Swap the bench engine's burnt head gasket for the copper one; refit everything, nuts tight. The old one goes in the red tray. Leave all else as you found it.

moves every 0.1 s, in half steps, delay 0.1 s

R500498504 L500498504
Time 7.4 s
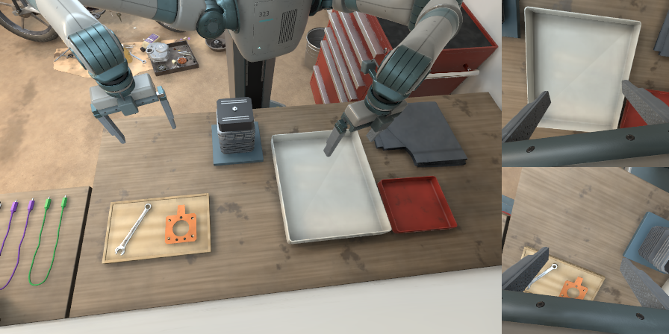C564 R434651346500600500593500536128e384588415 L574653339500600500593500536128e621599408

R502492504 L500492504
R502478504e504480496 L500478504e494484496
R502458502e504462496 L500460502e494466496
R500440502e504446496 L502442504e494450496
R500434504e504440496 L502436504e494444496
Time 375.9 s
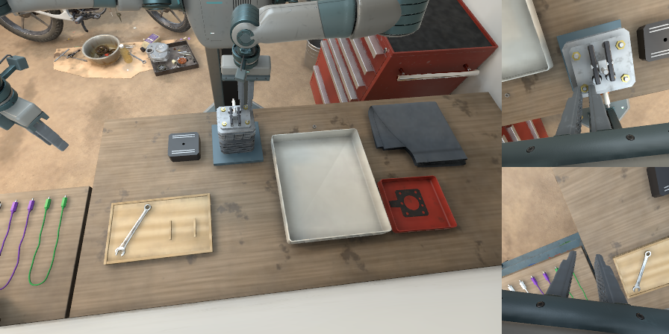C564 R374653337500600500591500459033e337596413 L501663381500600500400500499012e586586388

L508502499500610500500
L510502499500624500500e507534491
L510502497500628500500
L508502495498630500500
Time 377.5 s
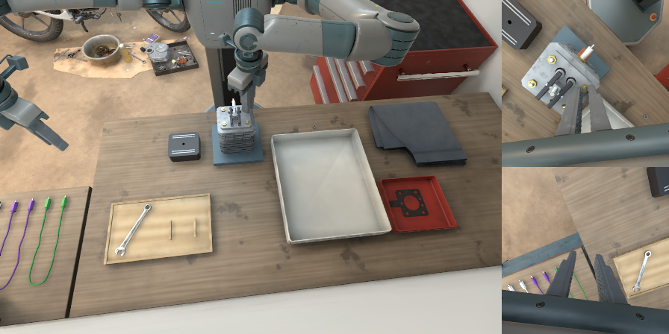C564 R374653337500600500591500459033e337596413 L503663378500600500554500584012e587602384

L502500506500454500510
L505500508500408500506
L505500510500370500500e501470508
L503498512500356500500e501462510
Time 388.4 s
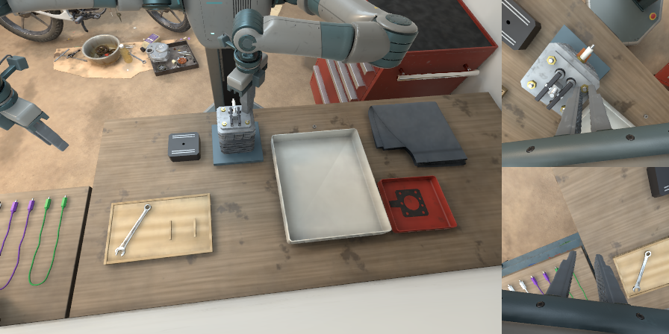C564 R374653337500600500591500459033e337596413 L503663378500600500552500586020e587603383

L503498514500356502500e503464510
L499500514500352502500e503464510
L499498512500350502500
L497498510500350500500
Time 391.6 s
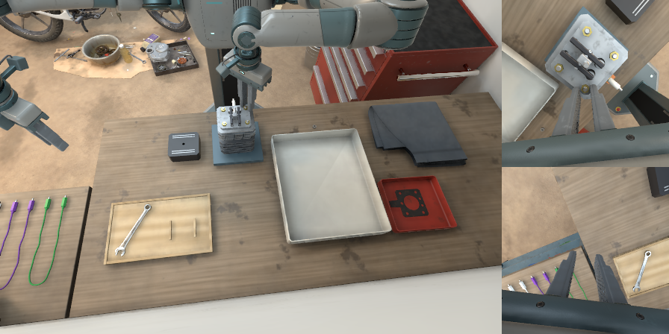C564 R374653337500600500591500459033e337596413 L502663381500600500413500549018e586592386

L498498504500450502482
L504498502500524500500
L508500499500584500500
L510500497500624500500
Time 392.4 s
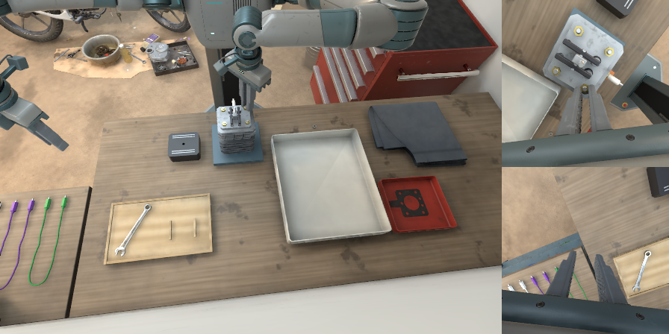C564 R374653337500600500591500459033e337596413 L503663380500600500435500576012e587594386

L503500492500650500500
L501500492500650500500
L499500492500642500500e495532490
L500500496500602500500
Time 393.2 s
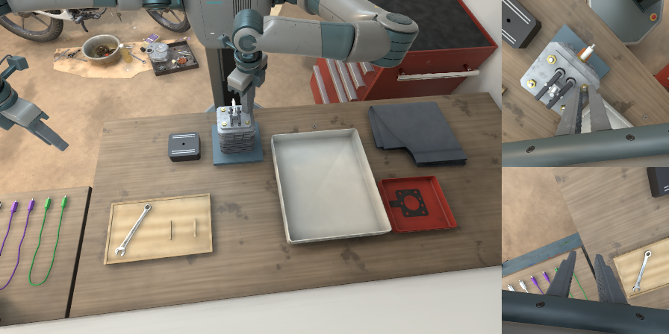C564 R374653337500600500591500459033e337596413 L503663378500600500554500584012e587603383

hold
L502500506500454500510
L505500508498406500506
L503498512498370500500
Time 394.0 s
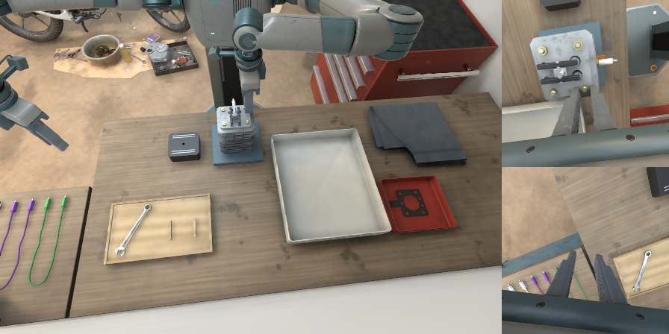C564 R374653337500600500591500459033e337596413 L503664379500600500479500598018e587598385

L495498508500350500500
L494498506500350500500
L492498507500358500500e489458509
L496498506500396500500e490470507
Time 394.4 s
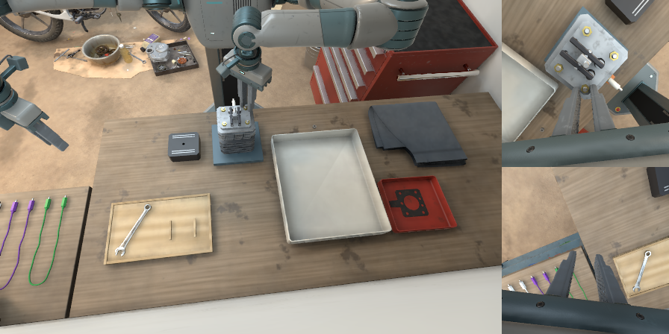C564 R374653337500600500591500459033e337596413 L502664381500600500413500549018e587592386

L498498504500450500482
L504498502500524500500
L508498499498584500500
L510498497498626500500
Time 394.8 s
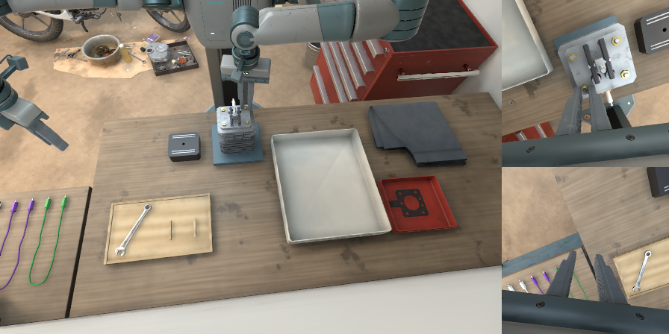C564 R374653337500600500591500459033e337596413 L501663381500600500401500513012e586589387

L510500495500642500500e509538491
L508500495500648500500
L508500493500650500500
L505498492500650500500
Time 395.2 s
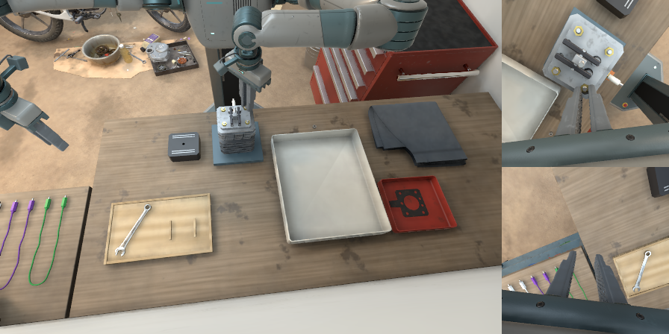C564 R374653337500600500591500459033e337596413 L503664380500600500435500576012e587594386

L503498492500650500500
L501498492500650500500e497538490
L499498492500642500500e495534490
L500498496500604500500e498520494
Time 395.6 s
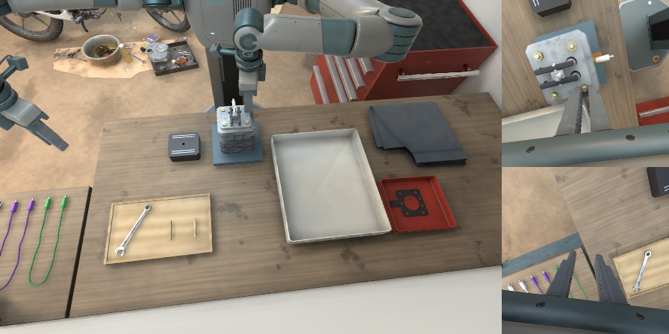C564 R374653337500600500591500459033e337596413 L503664379500600500513500599012e588601384

L500498500500550500510
L502498504500476500506
L503498508500414500500
L503500512500374500500
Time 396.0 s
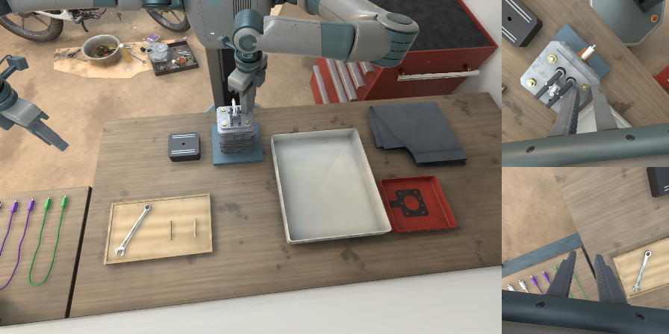C564 R374653337500600500591500459033e337596413 L503664378500600500552500585022e587603384

L503500512500358500500
L501500512500354502500e503466510
L499498510498352502500
L497498510498350500500
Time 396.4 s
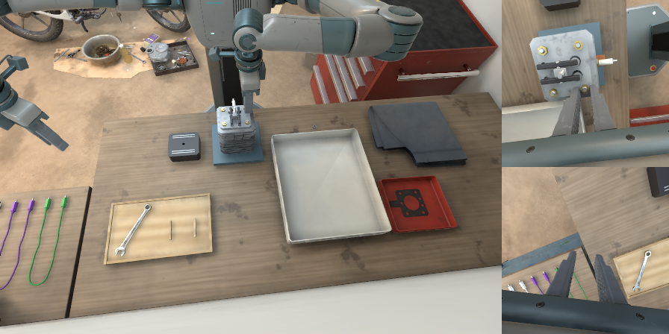C564 R374653337500600500591500459033e337596413 L503664379500600500479500598018e587599385

L495498510500350500500
L495498508500350500500
L494498506500358502500
L496498504500396500500e492470507
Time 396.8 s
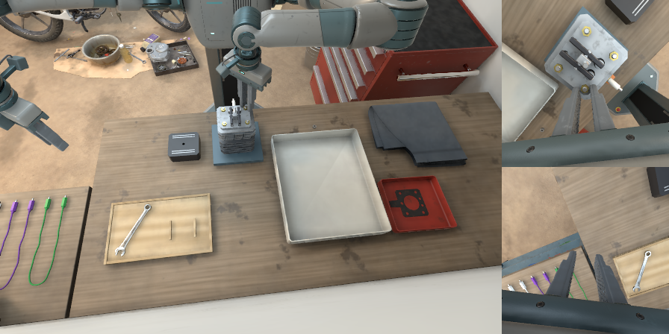C564 R374653337500600500591500459033e337596413 L502664381500600500413500550018e587592386

L498498504500448500482
L502498504500516500500
L506498502500572500500
L508498499500608500500
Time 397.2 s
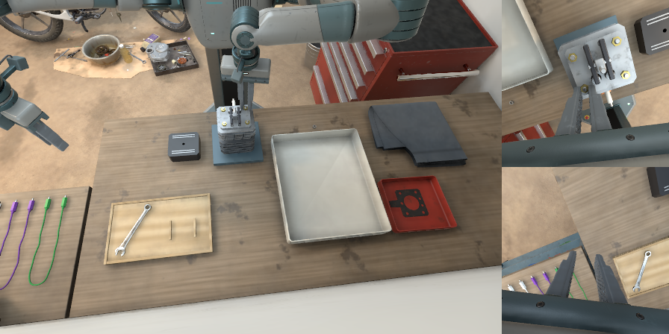C564 R374653337500600500591500459033e337596413 L501664381500600500401500512012e586589387

L510498497500624500500
L508498497500628500500
L508498495500628500500e510532493
L506498496500628500500
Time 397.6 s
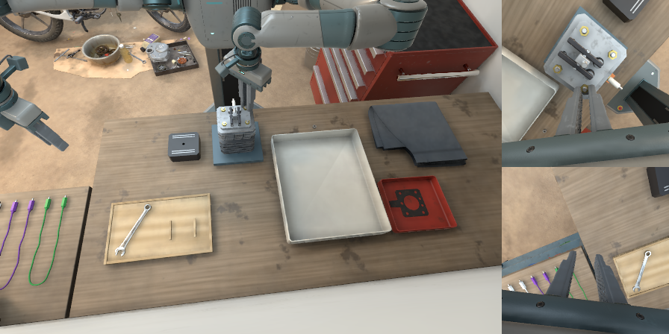C564 R374653337500600500591500459033e337596413 L502664380500600500427500568012e587594386

L506498494500628500500
L504498494500628500500
L502498494500628500500
L502498494500628500500
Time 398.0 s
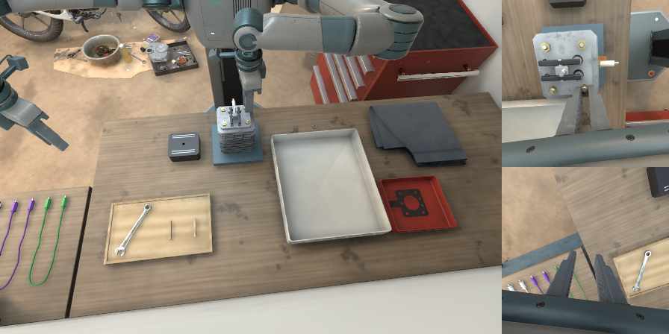C564 R374653337500600500591500459033e337596413 L503664379500600500490500599012e587599385

L500498494500622500500e495526492
L500498496500590500500
hold
hold
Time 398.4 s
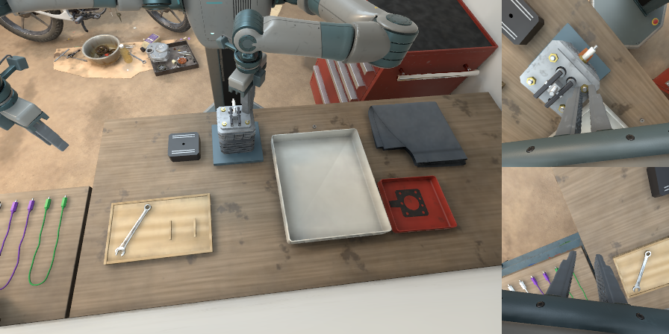C564 R374653337500600500591500459033e337596413 L503664378500600500549500587012e587604383

hold
hold
hold
R511508491 L502498502500500500510
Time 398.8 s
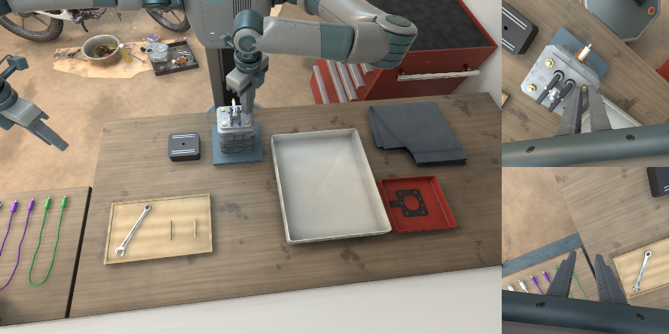C564 R374653337500600500591500459033e337596413 L503664378500600500561500580012e587604383

R524520474 L502496502500500500506
R546540448 L502490502
R565558427 L502482502
R579572410e573496406 L502468502
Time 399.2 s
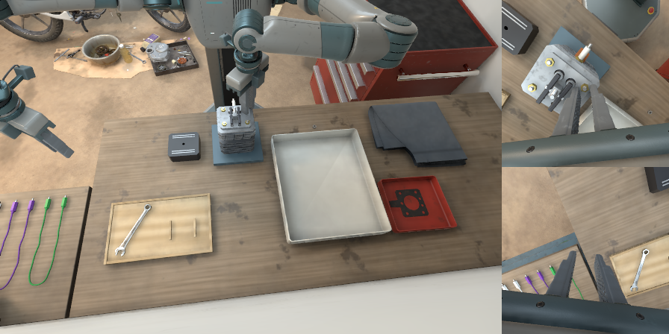C564 R378657332500600500591500459033e339596409 L503663378500600500561500579018e587604383

R587578403 L504456502
R591580399 L520436500498502500500
R593580399 L542424497500506500500
R592582397 L585434488500514500500
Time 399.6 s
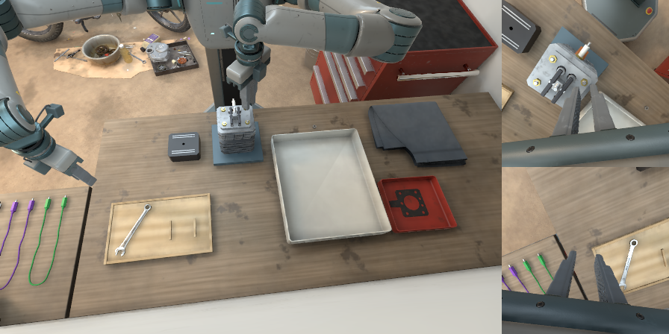C564 R391670316500600501591501459033e351596394 L504656377500600500561500579018e587600384

R592582397 L625458478500520500540
R591582399 L654482470500524500540e626502575
R587578403 L670494467500526500540e631504588
R570562422 L674498467500528500540e623508593
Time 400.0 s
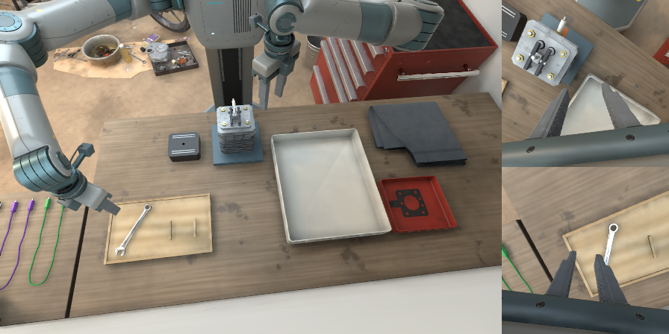C564 R404682301500600501591501459033e369602378 L520649374500600500568500573058e601599392

R552544444 L674500469500528500540
R530524468 L674502469500528500530e603528592
L674502469500528498500e589512594
R504502496 L672502469500528498500e577512588
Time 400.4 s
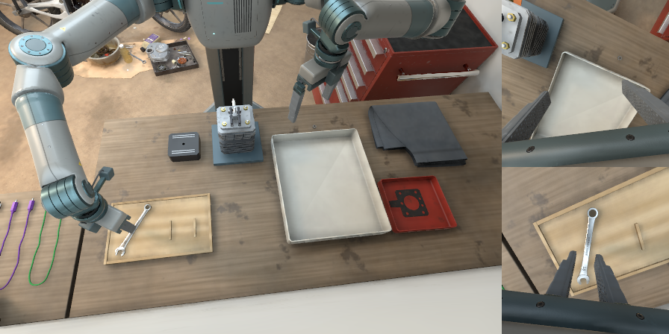C564 R414691290500600501591501459033e383609369 L551649368499600500580501560128e621601408

L664500469498528498500e564516579
L639502475498522498500
L605500480500518498500
L561500489
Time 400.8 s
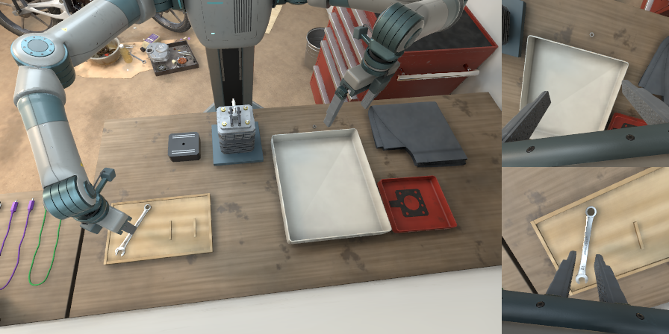C564 R414691289500600500591500459033e384610368 L575650363499600500587501549128e633603422

hold
L508498499
hold
hold
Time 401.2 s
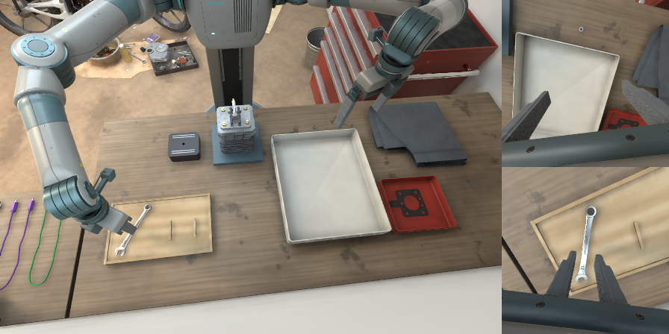C564 R414691289500600500591500459033e384610368 L582650361499600500589500545128e635604425

hold
hold
hold
R496498502 L494496502
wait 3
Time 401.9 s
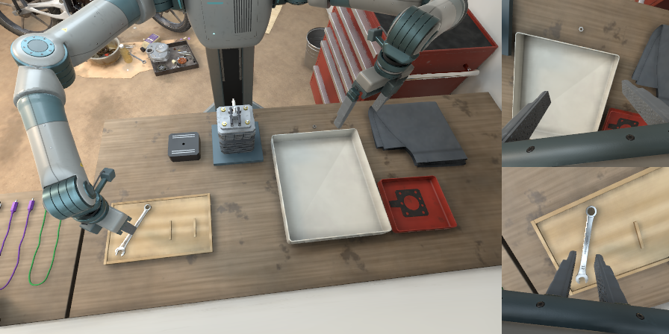C564 R414691289500600500591500459033e384610368 L582650361500600500589500545128e635604424

hold
R498516502
R500534500
R500556500500498500500
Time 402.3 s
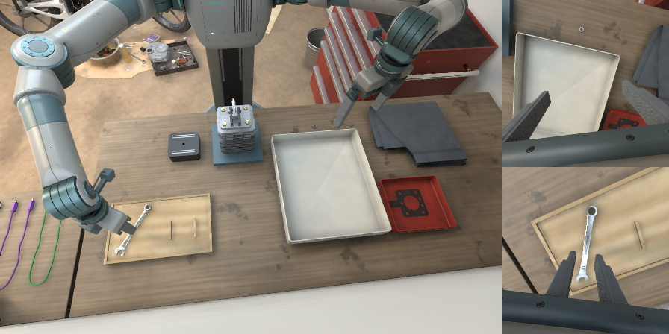C564 R414691289500600500591500459033e384610368 L582650361500600500589500545128e635604424

R500566500
R500556500
R500538502
R500518502
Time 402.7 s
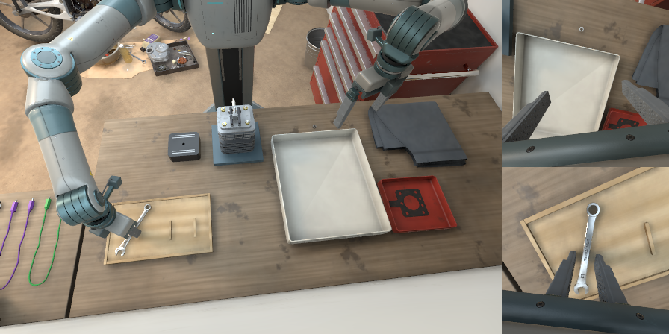C564 R414702289500600500591500460033e385615367 L582650361500600500589500545128e635604424

hold
R498502504
hold
hold
R498500504
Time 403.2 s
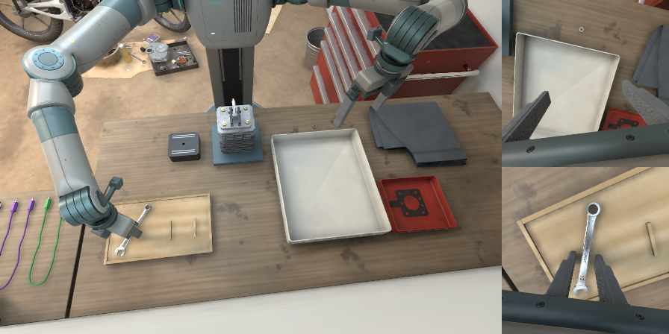C564 R414703288500600500591500459033e385617367 L582650361500600500589500545128e635604424

R498498504500500500467
hold
hold
hold
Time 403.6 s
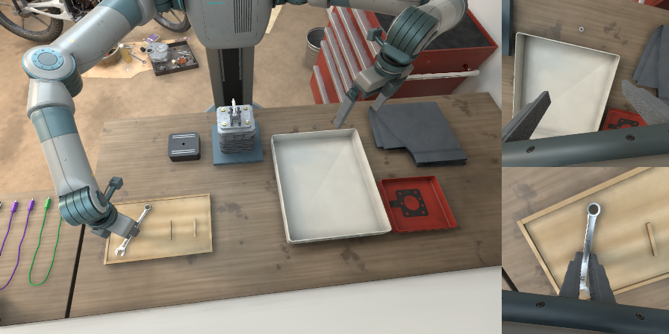C564 R414703289500600500591500459013e385617367 L582650361500600500589500545128e635604424

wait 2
R502486504
R507472508500496500500e508484497
R530448522500484500500e502464502
R555428540500470500500
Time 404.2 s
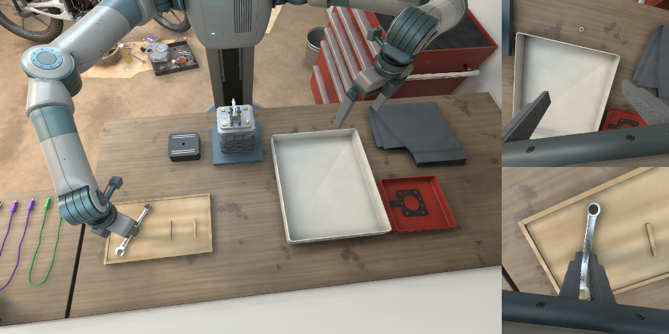C564 R414702289500600500592500460013e385616368 L582650361500600500589500545128e635604424

R585414562500456500500
R606410576500444500500
R619408585500438500500
R623408589502434500500
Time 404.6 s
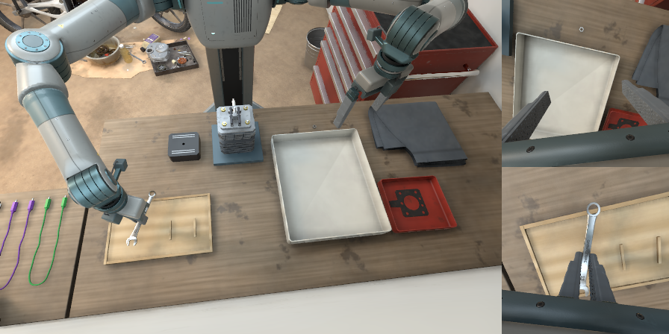C564 R425690297500600499598500480013e382606370 L582650361500600500589500545128e635604424

R625408591502434500500e528442502
R625408591502432500500e538442499
R625408591502432498500e546444497
R625408591502432500500
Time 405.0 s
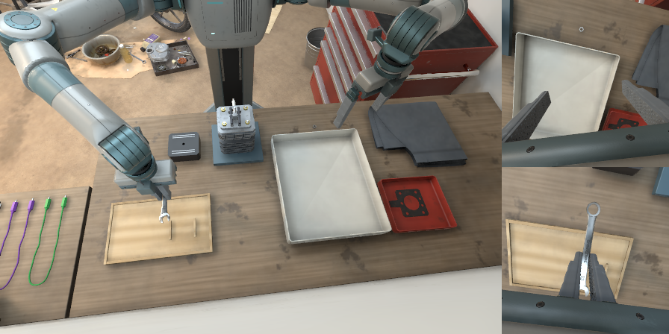C564 R446676310500600499599501516013e385596371 L582650361500600500589500545128e635604424

R625408591502434498500
R623410589500434500500
R625412591500434498500e574452494
R627418593500434500500e582454494
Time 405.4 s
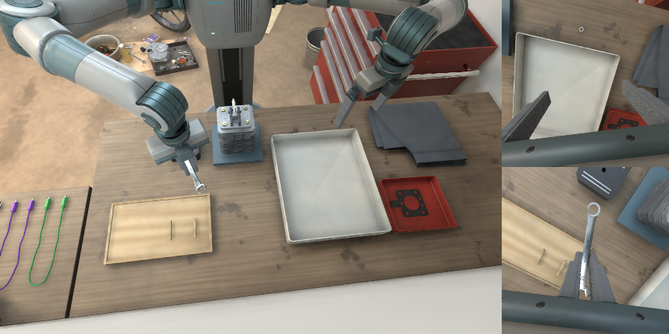C564 R466661325500600499586500552013e393588370 L582650361500600500589500545128e635604424

R632430594500434500500e592460493
R634444596500434500500e600470490
R636464600502434500500e606480490
R640480600502434498500e612490490
